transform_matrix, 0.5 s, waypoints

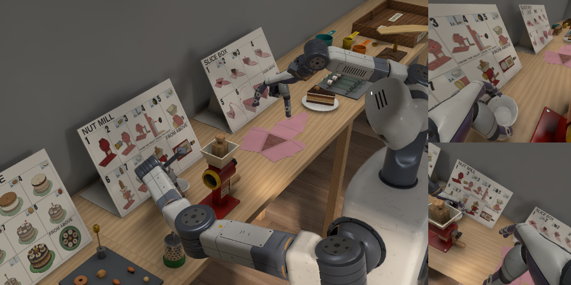R 537 -325 1123, 0 17 -99, 100 -2 0, 96, tips 15 -11 123, 24 106 124, 6 105 125, -10 40 66, -22 39 60. L 715 -65 899, -25 -43 -87, -86 51 -1, 66, tips 15 -7 125, 24 -87 126, 6 -87 125, -10 -40 62, -21 -40 55. Base. Camera -162 987 1956, 48 -69 -55, -82 -58 1
right matrix: 0.017 1.000 0.002 0.537 0.985 -0.017 0.172 -0.325 0.172 -0.001 -0.985 1.123; gripper: 0.096; thumb: 0.015 -0.011 0.123; index: 0.024 0.106 0.124; middle: 0.006 0.105 0.125; ring: -0.010 0.040 0.066; little: -0.022 0.039 0.060
left matrix: -0.445 -0.859 -0.253 0.715 -0.742 0.512 -0.433 -0.065 0.501 -0.005 -0.865 0.899; gripper: 0.066; thumb: 0.015 -0.007 0.125; index: 0.024 -0.087 0.126; middle: 0.006 -0.087 0.125; ring: -0.010 -0.040 0.062; little: -0.021 -0.040 0.055
base: 0.000 0.000 0.000

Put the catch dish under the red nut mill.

right matrix: 0.017 1.000 0.003 0.536 0.985 -0.017 0.171 -0.325 0.171 0.000 -0.985 1.123; middle: 0.006 0.106 0.125; little: -0.021 0.039 0.059
left matrix: -0.445 -0.847 -0.292 0.640 -0.724 0.532 -0.439 -0.016 0.527 0.016 -0.849 0.940; gripper: 0.051; thumb: 0.017 -0.034 0.121; index: 0.023 -0.072 0.124; middle: 0.006 -0.073 0.123; ring: -0.010 -0.042 0.057; little: -0.021 -0.041 0.051
